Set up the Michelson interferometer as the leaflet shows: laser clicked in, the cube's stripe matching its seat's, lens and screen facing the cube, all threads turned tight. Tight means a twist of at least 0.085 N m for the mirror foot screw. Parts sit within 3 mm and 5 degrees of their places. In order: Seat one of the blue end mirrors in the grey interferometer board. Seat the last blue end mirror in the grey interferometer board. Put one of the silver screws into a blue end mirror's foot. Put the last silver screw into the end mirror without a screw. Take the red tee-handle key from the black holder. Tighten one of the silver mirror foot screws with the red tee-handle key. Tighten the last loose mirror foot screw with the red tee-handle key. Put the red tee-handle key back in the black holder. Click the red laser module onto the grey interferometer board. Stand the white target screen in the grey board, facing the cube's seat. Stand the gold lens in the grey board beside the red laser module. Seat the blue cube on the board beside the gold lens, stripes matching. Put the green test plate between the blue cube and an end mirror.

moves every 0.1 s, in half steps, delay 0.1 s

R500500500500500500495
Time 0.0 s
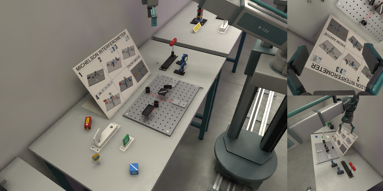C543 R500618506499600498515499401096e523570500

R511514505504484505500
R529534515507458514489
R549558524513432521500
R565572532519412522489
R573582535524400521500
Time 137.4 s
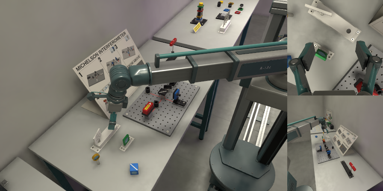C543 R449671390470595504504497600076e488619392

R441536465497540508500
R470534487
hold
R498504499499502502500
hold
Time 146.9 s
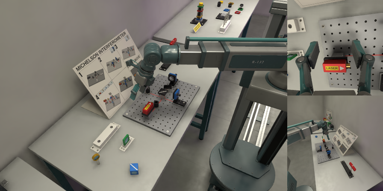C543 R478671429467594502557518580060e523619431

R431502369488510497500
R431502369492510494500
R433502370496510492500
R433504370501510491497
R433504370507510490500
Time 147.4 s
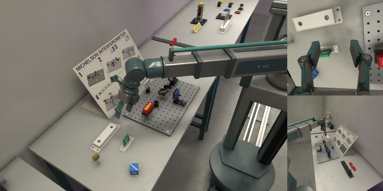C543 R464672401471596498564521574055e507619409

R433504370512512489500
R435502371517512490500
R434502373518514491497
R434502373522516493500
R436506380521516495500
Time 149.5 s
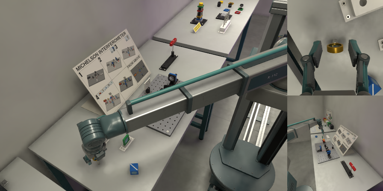C543 R439688361481596523576500564050e472633358

R500500500500500500473
hold
hold
hold
hold
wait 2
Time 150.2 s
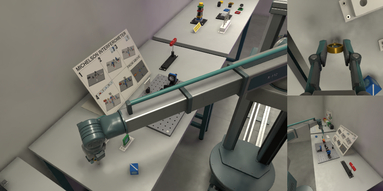C543 R439688361481596523576500564029e472633358

hold
R500500500500500500492
hold
hold
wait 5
R509468511498490499500
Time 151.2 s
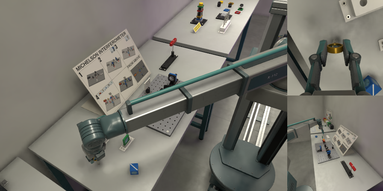C543 R439688361481596523576500564028e472633358

R521438526497480498500
R547426559494456498500
R570438586494434498500
R587454607494418501500
R593460613495412504500
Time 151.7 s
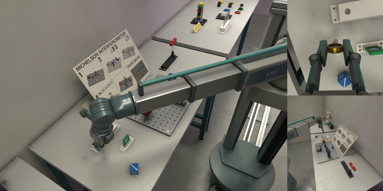C543 R447677371477596514556501583028e481624369

R593462616498412506500
R593460616500414507500
R593462616504416505500
R595462617507418504500
R595462617508420503500
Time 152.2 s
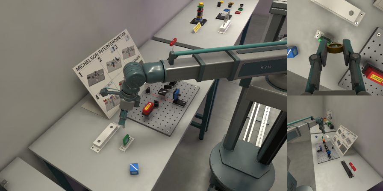C543 R467669395470595495495503600028e506617400

R595462617507420500500
R596462615507420497500
R596464615505420496500
R594472614502422497500
R592486610501424498500
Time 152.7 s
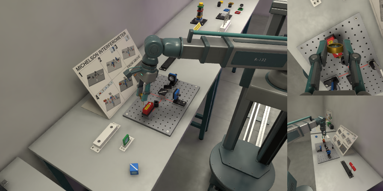C543 R490660423478596482436500577028e527609433

R577524593497436501500
R557560570499452502500
R532582541499472502500
R514582519500486500500
R506556506
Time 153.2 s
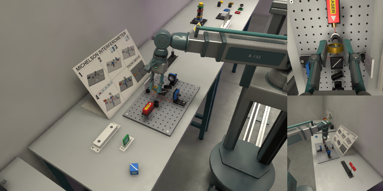C543 R501669437484595474415500552028e535616447

R502528501
hold
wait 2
R500502500
R500506500
R500510500
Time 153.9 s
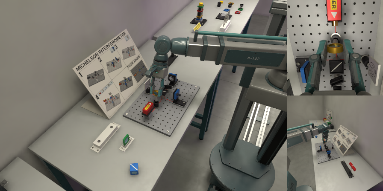C543 R502674437485595474414500551028e535622448

R500514500
R500514500
R500514500
R500514500
R500514500
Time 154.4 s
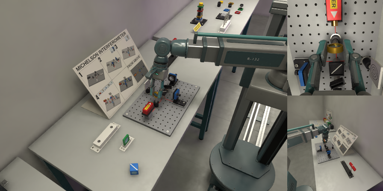C543 R502677437485595474414500551028e535624448

R500514500
R500514500
R500514500
R500514500
R500514500
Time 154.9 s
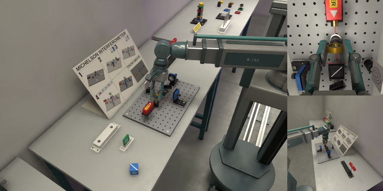C543 R502680437485595474414500551028e535626448

R500514500
R500514500
R500512500
hold
hold
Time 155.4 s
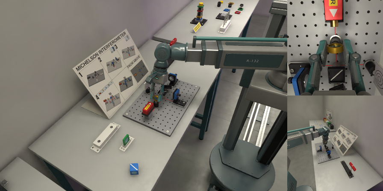C543 R502683437485595474414500551028e535629448

R500500500
hold
hold
hold
R500500500500500500515
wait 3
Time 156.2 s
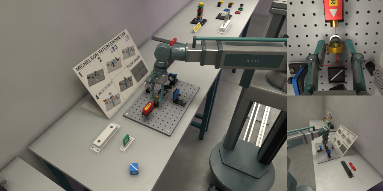C543 R502683437485595474414500551041e535629448

hold
hold
R500480500
R502458501
R508432513501502498500
R515424517503504499503
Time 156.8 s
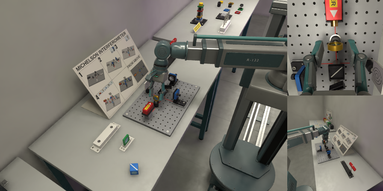C543 R502677437485595474414500552044e535624448

R506440480507516500500
R489468427511530502500
R471496382514540505500
R463512362513542506500
R459520357509542508500
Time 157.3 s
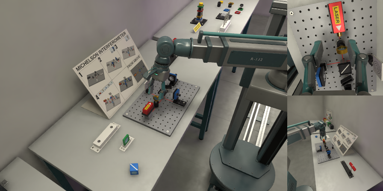C543 R500670426480597484425496566047e536617438

R460522355503542509503
R459522354500542507500
R460522355497542508500
R459522354494544506500
R462522353492546502500
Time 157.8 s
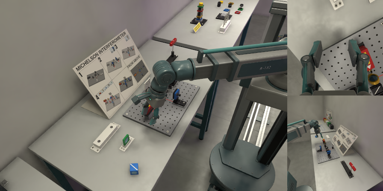C543 R491675395471596494449490585050e532621407

R462522353490546500500
R460522355489548498503
R460524355488548497500
R463526362488548497500
R469538392491538499500
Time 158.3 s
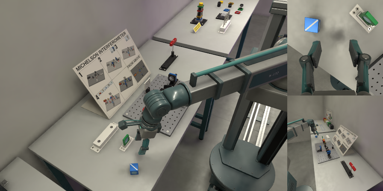C543 R482680361471596498485497599053e521626373

R475548430494524501500
R486540467497512501500
R493522488
hold
hold
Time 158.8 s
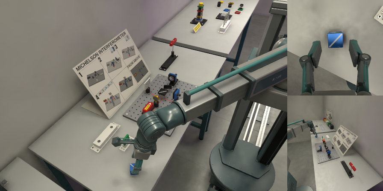C543 R479687352471596500496499600053e517632364

R494522501
R490544500498500499500
R488556499
R490548500
R494528501499500502500
hold
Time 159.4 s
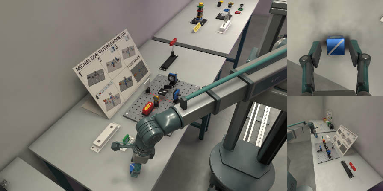C543 R477695352471596499496500600053e515639364

R500504500
hold
hold
R500500500500500500472
hold
hold
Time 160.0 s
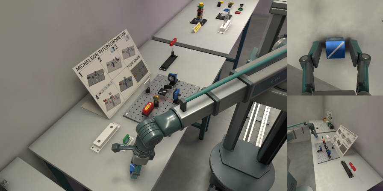C543 R477696352470596499496500600051e516640364

hold
hold
hold
hold
hold
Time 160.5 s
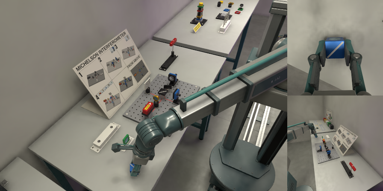C543 R477696352470596499496500600031e516640364

R500500500500500500490
hold
hold
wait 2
R501464506500498500500
R504430515501496498500
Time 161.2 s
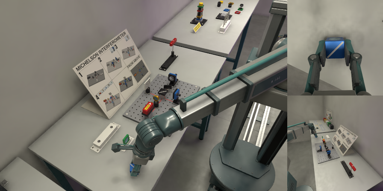C543 R477695352471596499496500600031e516639364

R514406543501486498500
R526410576502476497500
R535430608502466497500
R544448628504460498500
R547462638503458499500
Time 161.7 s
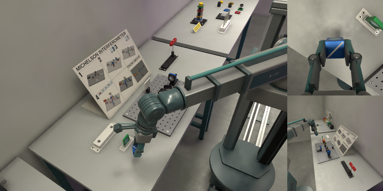C543 R481679365473596495481500598031e519626375

R549466642503456499500
R548468643503458499500
R548468643504458501500
R548468643504460501500
R548468643503460499500
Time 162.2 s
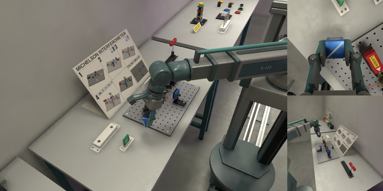C543 R492672396475596489452498587031e529620405

R548468643501460498500
R548468643499462497500
R548466643499462497500
R549468642499462497500
R547478641498462499500
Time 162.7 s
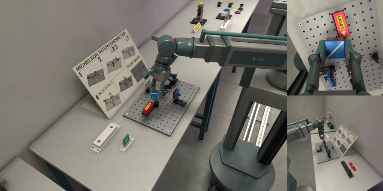C543 R502665427481596482429499570031e537614433

R545492634496464499500
R536530611494472501500
R528564584496478502500
R516584547
R507582522500494500500
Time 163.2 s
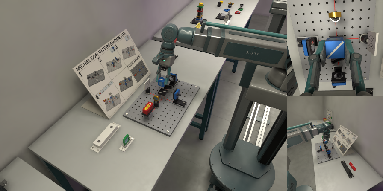C543 R511671452485595474414500552031e543619460

R503556507
hold
hold
hold
hold
R500502500
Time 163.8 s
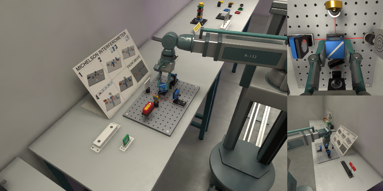C543 R511678453485596475414500551031e543625461

R500506500503500499500
R500510500
R500512500
R500514500
R500514500
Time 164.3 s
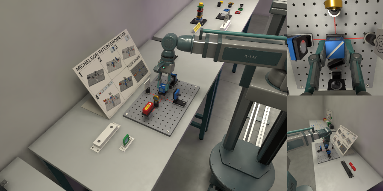C543 R511680453485596476414500551031e543626460

R500514500
R500512500
R500508500
hold
hold
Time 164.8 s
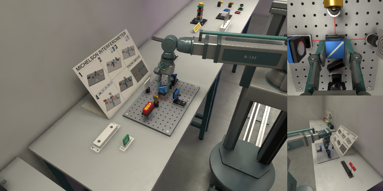C543 R511682453485596475414500551031e543628460

R500500500500500500500
hold
hold
hold
R500500500500500500515
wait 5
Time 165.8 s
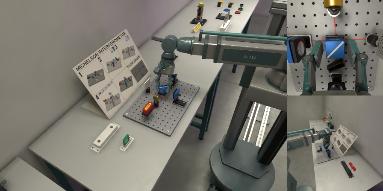C543 R511682453485596475414500551046e543628460

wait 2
R500480500
R501458503
R508432513502496501500
R510422517506490502503
R491436482516468508500
